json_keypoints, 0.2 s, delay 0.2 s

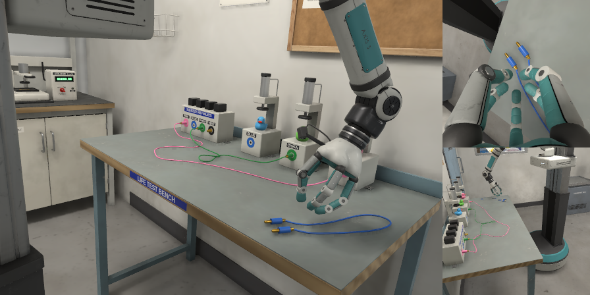R 456 -284 71, -40 30 -86, 62 -60 -50, 30, tips 0 -23 146, 21 -7 147, 14 19 146, -13 19 147, -22 -7 146. Base. Camera -188 -505 358, 78 57 -27, 60 -80 7
{"arm": {"points": [503.9, -320.4, 174.4, 439.9, -269.0, 83.3, 471.3, -299.4, 58.1], "thumb": [0.0, -23.3, 146.5], "index": [21.2, -6.6, 146.5], "middle": [14.0, 19.2, 146.4], "ring": [-13.2, 18.5, 147.0], "little": [-21.5, -7.2, 146.3]}, "base": [0.0, 0.0, 0.000]}

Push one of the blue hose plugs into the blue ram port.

{"arm": {"points": [501.9, -321.0, 163.0, 431.0, -268.4, 77.9, 464.5, -293.5, 49.5], "thumb": [0.0, -23.4, 146.4], "index": [21.0, -6.5, 145.8], "middle": [14.0, 19.9, 146.8], "ring": [-13.0, 19.3, 146.8], "little": [-21.1, -7.1, 146.2]}, "base": [0.1, 0.0, 0.000]}
